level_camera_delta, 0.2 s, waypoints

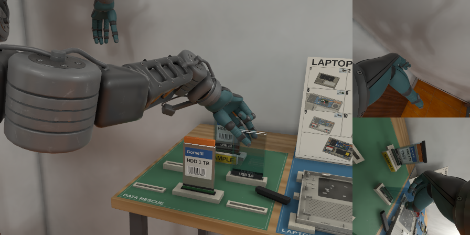R 166 264 752, 62 74 -27, 38 2 92, 26, tips 15 26 124, 23 67 125, 6 67 125, -10 40 66. L -223 72 1194, 12 99 -3, 50 -8 -86, 96, tips 15 12 123, 21 -106 124, 4 -106 125, -13 -107 122. Camera 373, 0 28 96, 100 -1 0

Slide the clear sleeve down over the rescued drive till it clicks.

R500503500500500500501t500500500i500501500m500500500r500500500 L500500500500500500500
